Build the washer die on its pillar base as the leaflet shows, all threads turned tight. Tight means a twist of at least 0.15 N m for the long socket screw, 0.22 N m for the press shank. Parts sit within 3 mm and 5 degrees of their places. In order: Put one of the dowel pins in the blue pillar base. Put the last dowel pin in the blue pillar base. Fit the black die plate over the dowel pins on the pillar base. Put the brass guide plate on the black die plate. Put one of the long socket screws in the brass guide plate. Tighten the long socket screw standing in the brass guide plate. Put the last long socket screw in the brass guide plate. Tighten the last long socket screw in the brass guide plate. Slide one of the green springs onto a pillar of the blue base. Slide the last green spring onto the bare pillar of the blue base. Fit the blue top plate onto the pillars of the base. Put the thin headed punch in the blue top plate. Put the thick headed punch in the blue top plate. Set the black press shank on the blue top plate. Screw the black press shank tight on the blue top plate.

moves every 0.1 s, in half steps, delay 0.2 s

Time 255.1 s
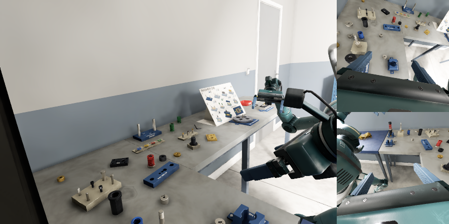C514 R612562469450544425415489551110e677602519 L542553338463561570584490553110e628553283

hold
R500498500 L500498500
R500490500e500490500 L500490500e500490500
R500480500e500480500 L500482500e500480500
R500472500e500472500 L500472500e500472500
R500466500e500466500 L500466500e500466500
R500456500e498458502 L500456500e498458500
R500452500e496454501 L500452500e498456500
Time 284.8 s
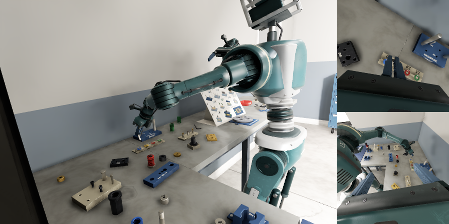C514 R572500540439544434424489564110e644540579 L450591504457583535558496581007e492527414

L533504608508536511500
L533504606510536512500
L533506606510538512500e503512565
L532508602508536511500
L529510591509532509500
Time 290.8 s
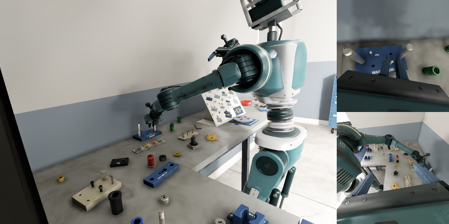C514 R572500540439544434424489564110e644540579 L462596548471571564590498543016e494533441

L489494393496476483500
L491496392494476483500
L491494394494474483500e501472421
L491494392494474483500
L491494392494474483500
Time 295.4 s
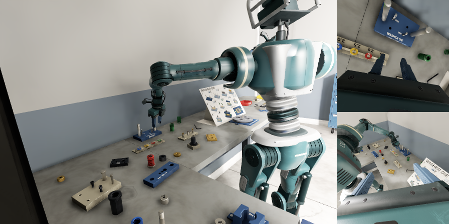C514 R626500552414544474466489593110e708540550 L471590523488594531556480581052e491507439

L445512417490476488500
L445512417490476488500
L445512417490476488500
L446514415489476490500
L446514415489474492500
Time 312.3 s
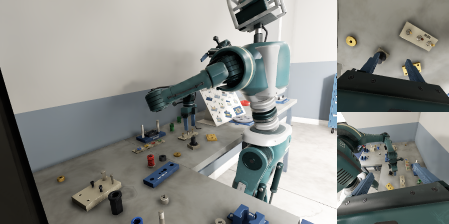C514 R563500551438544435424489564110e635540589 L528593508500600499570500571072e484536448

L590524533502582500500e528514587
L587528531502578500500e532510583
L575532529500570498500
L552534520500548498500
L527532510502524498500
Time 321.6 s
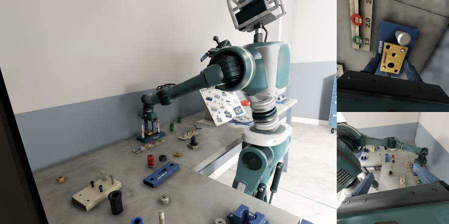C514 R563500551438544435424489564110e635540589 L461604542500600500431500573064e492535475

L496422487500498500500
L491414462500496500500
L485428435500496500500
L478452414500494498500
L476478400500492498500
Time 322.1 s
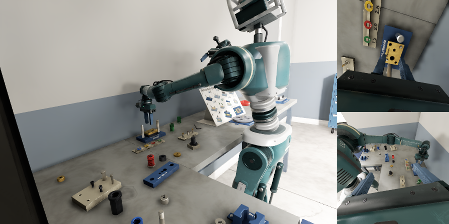C514 R563500551438544435424489564110e635540589 L460586537499600500430500571027e485528463

L475496395500492500500
L473504393498492500500
L475510393498492498500
L475510395500492498500
L473510393500492500500
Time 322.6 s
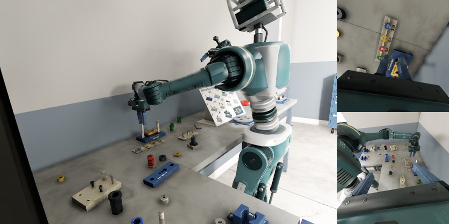C514 R563500551438544435424489564110e635540589 L453582509500600500425500566026e481527436

L475510395500492500500
L475510393500492500500
L475510395500494500500
L475510393498492500500
L475510393498492500500
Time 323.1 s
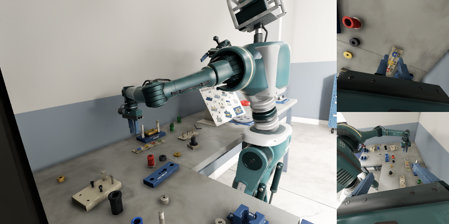C514 R563500551438544435424489564110e635540589 L446585479500600500420500560026e485523413

L475510395500492500500
L474510397500492500500
L475510395500492500500
L475512393500492500500
L475512391500492500500
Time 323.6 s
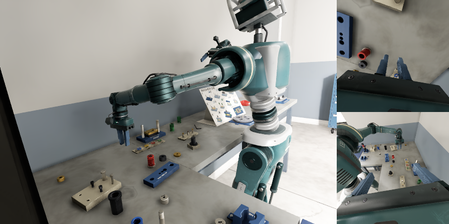C514 R563500551438544435424489564110e635540589 L439588450500600500416500554026e492516397

L475510393500492500500
L475508395500492500500
L473510395498492500500
L474514397498492500500
L477518406500494500500
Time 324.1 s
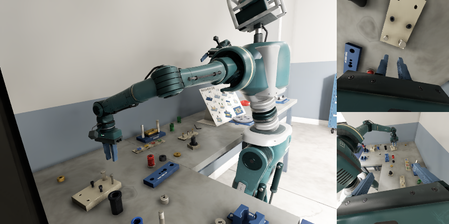C514 R563500551438544435424489564110e635540589 L431591420501600501412500547026e496511391

L485526435500496500500
L492532469
L498522488
hold
L500500500
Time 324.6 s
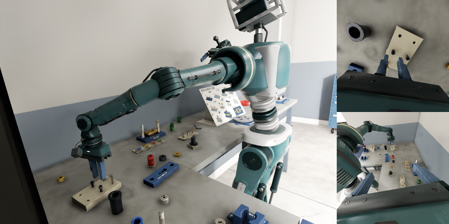C514 R563500551438544435424489564110e635540589 L427598402501600500410501544026e495514392

L500500500500498500500
hold
hold
L500520502
L498538502500502500500
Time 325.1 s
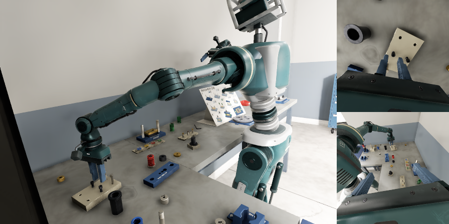C514 R563500551438544435424489564110e635540589 L427598402501600500410500543026e495514392

L498540500
L498530500
L500518500
hold
hold
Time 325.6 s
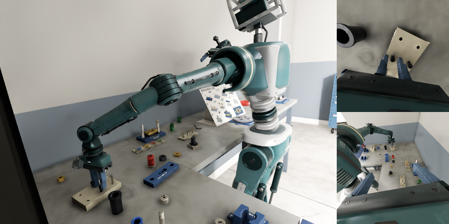C514 R563500551438544435424489564110e635540589 L426606402501600500410501544026e494519395

L500500500500500500474
hold
hold
hold
hold
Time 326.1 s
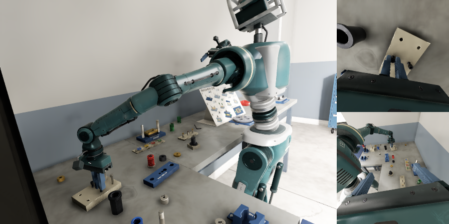C514 R563500551438544435424489564110e635540589 L426606402501600500410501544012e494519395

hold
L500492500
L500482500
L500474500
L502466502
L501446506
L504426517
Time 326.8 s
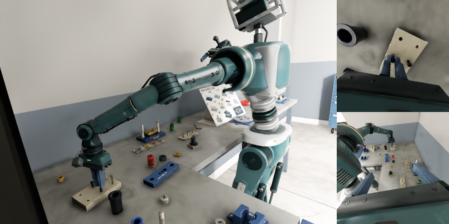C514 R563500551438544435424489564110e635540589 L426602402501600500410501544012e495516393

L512430544
L518444571
L521464590
L522482596
L524492602
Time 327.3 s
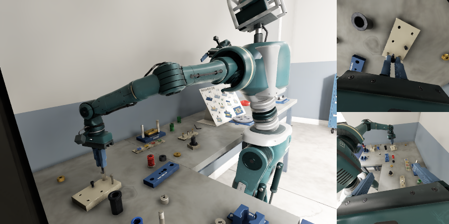C514 R563500551438544435424489564110e635540589 L429585414500600500410500544012e497509390

L524496602
L524498600
L524498598
L524498600e474520539
L524498602500502500500e473518545
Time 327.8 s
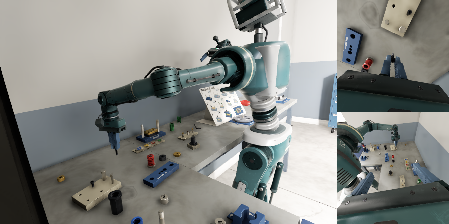C514 R563500551438544435424489564110e635540589 L436583442501600500410501544012e493515396

L524496600
L524498598
L524498600
L524498598
L524498600
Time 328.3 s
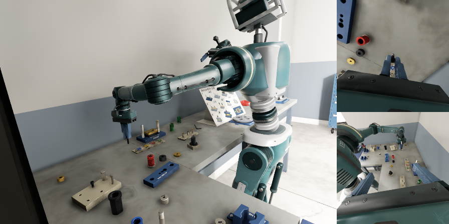C514 R563500551438544435424489564110e635540589 L443582470501600500410501545012e486521411

L524498602
L524498600
L524498598
L524498600
L524498600
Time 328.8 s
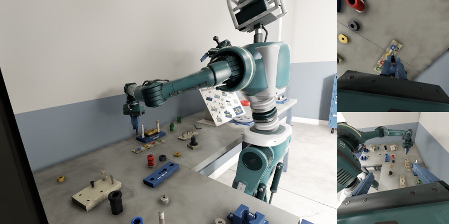C514 R563500551438544435424489564110e635540589 L450582498501600500410501545012e481527432

L524498600
L522502596
L522516588502502500500
L518534573
L510538544
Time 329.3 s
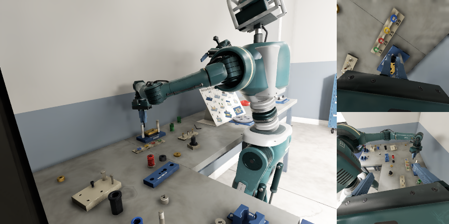C514 R563500551438544435424489564110e635540589 L457582525501600500411501545012e483529457

L504534517
L500524502
L500514500
hold
hold
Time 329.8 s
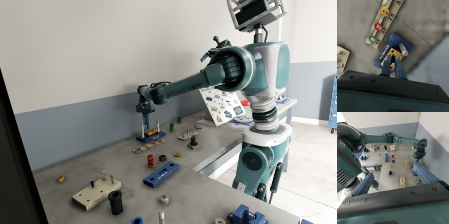C514 R563500551438544435424489564110e635540589 L459590533500600500411500545012e486531463

hold
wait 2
L500504498498472500500
L500508498498444500500
L500514498498442498500
L500516500498454498500
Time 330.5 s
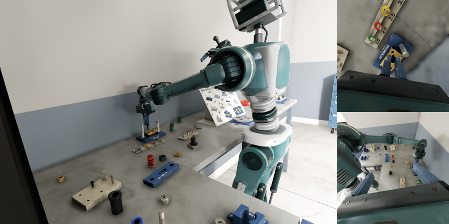C514 R563500551438544435424489564110e635540589 L459591533500600500405501532012e486532464

L500514500498474500500
L500508500500492502500
L500510498
L500512498500500500500
L500508500
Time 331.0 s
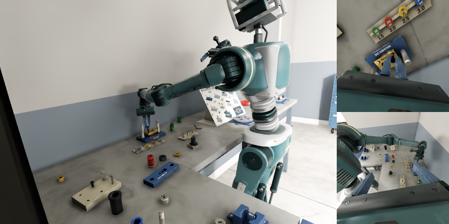C514 R563500551438544435424489564110e635540589 L459594533501600499400501503012e487534464

L500504500
hold
hold
L500518500
L500534500
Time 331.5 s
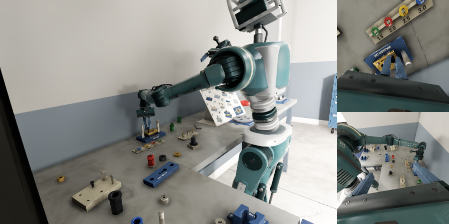C514 R563500551438544435424489564110e635540589 L459596533501600499400501503012e487534464

L500530500
L500516502
L500506500
hold
hold
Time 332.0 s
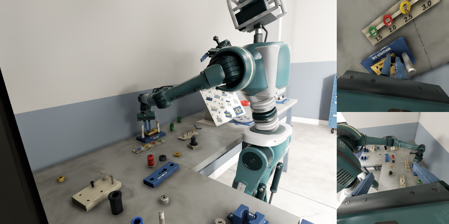C514 R563500551438544435424489564110e635540589 L459602533501600499400501503012e488537466

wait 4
L498502498
hold
hold
hold
L498504498500532500500
L498504498500568500500
L498504498500592498500
L498504498500604498500
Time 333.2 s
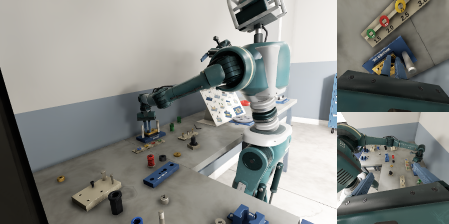C514 R563500551438544435424489564110e635540589 L459602533501600499404501528012e488536466

L498504498502608500500
L500504498502612500500
L500502498500612500500
L500502498500610498500
L500502498500612498500
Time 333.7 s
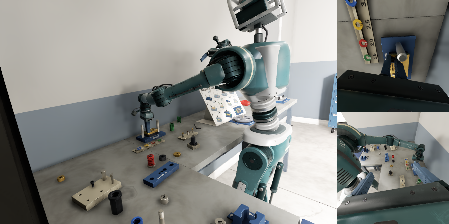C514 R563500551438544435424489564110e635540589 L459602533501600499474501597012e488534465

L500502498500610500500
L500502498500610500500
L500502498500612500500
L500502498500612498500
L500502498500610498500
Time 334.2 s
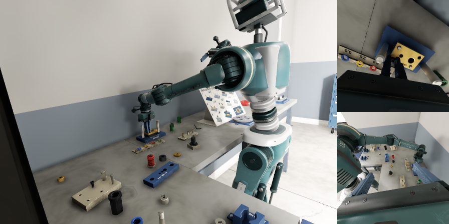C514 R563500551438544435424489564110e635540589 L459602534501600499572500569012e487533466

L500502498502610498500
L501502496502610498500
L501502496500610500500
L501502496500610500500
L501502496500612498500
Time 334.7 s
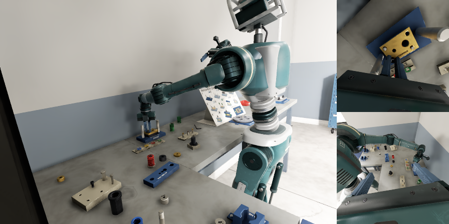C514 R563500551438544435424489564110e635540589 L459602534501600499596499473012e487532466

L501502496500612498500
L499502496500612500500
L499502496500610500500
L498502498500610500500
L498502498500610500500
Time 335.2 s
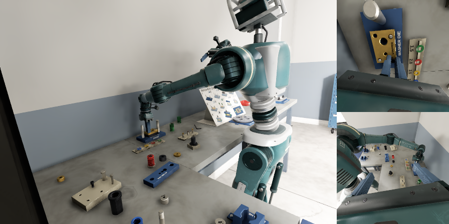C514 R563500551438544435424489564110e635540589 L459602533501600499523499403012e486531466

L498502498500612498500
L498502498502610498500
L498502498502598500500
L498502498500578500500
L498502498500544500500
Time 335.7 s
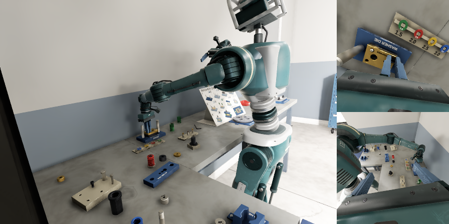C514 R563500551438544435424489564110e635540589 L459602533501600499429500429012e486530466

hold
L498502498500502500500
hold
L498502498500500500510
L498502498500498500506
L500500500
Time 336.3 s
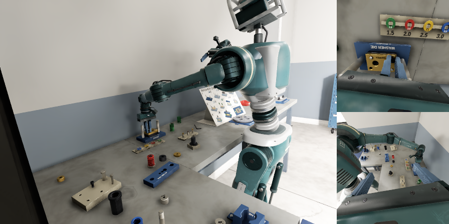C514 R563500551438544435424489564110e635540589 L459602533501600499417501445012e486529466

L502500502500500500500
L502500502500496500500
L500500500500466500500
L500500500500434500500
L500500500498408500500
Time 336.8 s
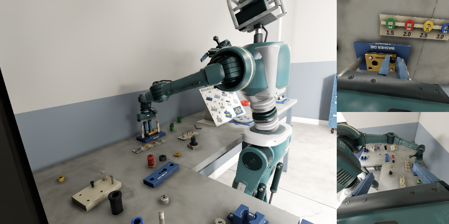C514 R563500551438544435424489564110e635540589 L459603533501600499420501441018e486530466

L500498500498394502500
L500498500500388502500
L500500500500388500500
L500500500500386500500
L500500500498388502500
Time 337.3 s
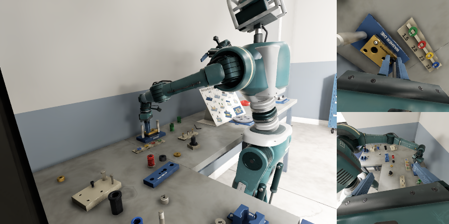C514 R563500551438544435424489564110e635540589 L459602533501600499500499400018e486530465

L500500500498388502500
L500500502500386500500
L500500500500386500500
L500498500498388502500
L500498500500388502500
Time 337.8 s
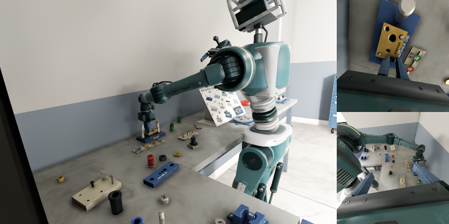C514 R563500551438544435424489564110e635540589 L459602533501600499589499454018e487531465

L500500500500388502500
L500502500500388500500
L500500500500388500500
L500498500500388502500
L500498500498386502500
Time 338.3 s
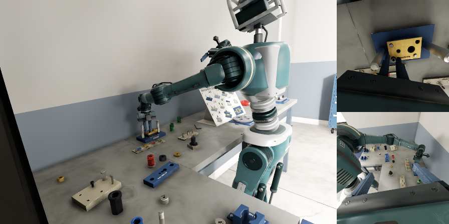C514 R563500551438544435424489564110e635540589 L459602533501600500583499556018e487533465

L500500500500388500500
L500500500500386500500
L500500500500386500500
L500500500500386500500
L500500500500388500500
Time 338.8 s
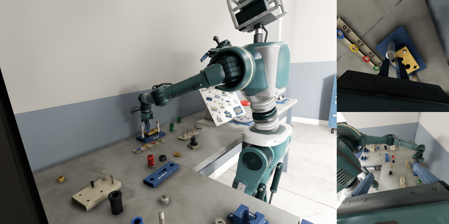C514 R563500551438544435424489564110e635540589 L459602533501600500489501599018e487534465

L500500500498388502500
L500500500498388500500
L500500500500388500500
L500500500500400500500
L500500500500420502482
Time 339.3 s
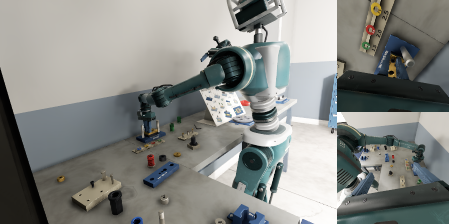C514 R563500551438544435424489564110e635540589 L459602533501600499407501538018e488536465

L500500500500454502500
L500500500500484500500
hold
L500500500500506500500
L500500500500534500500
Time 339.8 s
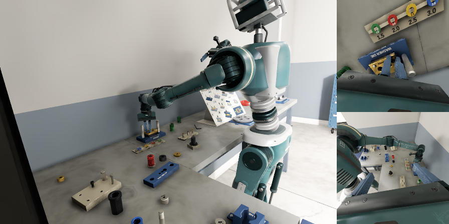C514 R563500551438544435424489564110e635540589 L459602533500600499401500489012e488536465

L500500500500566500500
L500500500500592500500
L500500500500608498500
L500500500500612498500
L502500500500612500500
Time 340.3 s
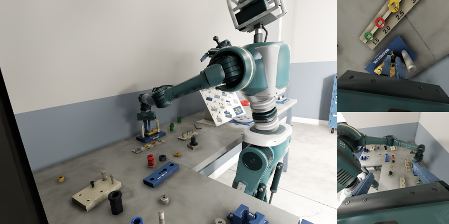C514 R563500551438544435424489564110e635540589 L459602533500600499410500544012e488535465

L502500500500614500500
L502500500500614500500
L502500498500614500500
L502500498498614498500
L502500498498614498500
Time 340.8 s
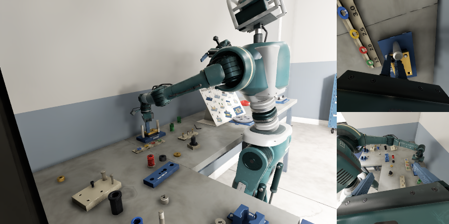C514 R563500551438544435424489564110e635540589 L458602533500600500497500600012e487533465

L503500496500614500500
L503500496500612500500
L503500496498614500500
L501500496498616500500
L501500494498612500500
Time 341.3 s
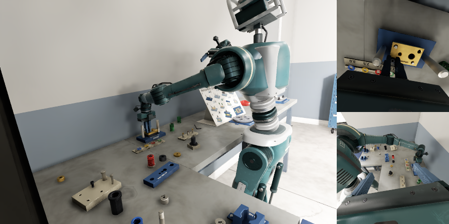C514 R563500551438544435424489564110e635540589 L459602534500600500587500549012e487532465

L501500494498612500500
L499500494498612500500
L499500494498614500500
L499500496498614500500
L499500496498614500500
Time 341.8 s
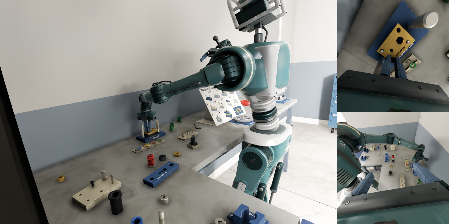C514 R563500551438544435424489564110e635540589 L459602534500600500584500446012e486531465

L497500495498612500500
L497500495500612500500
L496500497500614500500
L496500497500612502500
L496500497500612502500
